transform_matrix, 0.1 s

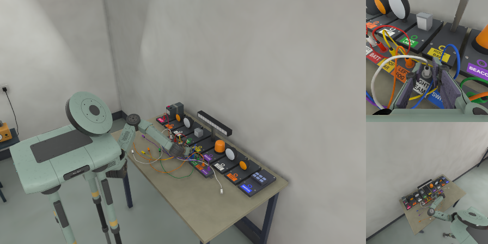R 763 -4 56, 71 41 -57, 50 -87 0, 24. Base. Camera -176 -1238 1301, 49 68 -55, 80 -60 -1
matrix: 0.500 0.495 0.710 0.763 0.282 -0.869 0.407 -0.004 0.819 -0.003 -0.574 0.056; gripper: 0.024
base: 0.000 0.000 0.000

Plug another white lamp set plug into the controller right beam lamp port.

matrix: 0.499 0.495 0.711 0.757 0.281 -0.869 0.408 -0.007 0.819 -0.004 -0.573 0.062
